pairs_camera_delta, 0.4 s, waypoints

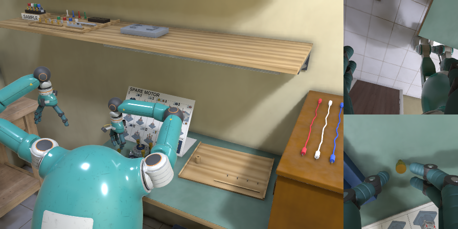R -274 155 1649, -2 87 50, -62 -40 68, 29, tips 0 -25 145, 12 20 146, -12 21 146. L -563 34 1497, 0 89 46, 98 10 -20, 126, tips 0 75 145, 12 -74 147, -12 -74 147. Camera 1815, 0 -89 -46

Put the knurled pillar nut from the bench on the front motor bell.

R: position x=+0 y=+5 z=+3 rotation rx=+0.0 ry=-0.1 rz=+0.0 grip=-8 thumb thumb_x=+0 thumb_y=+6 thumb_z=-1 index index_x=+0 index_y=-3 index_z=-1 middle middle_x=+0 middle_y=-4 middle_z=-1
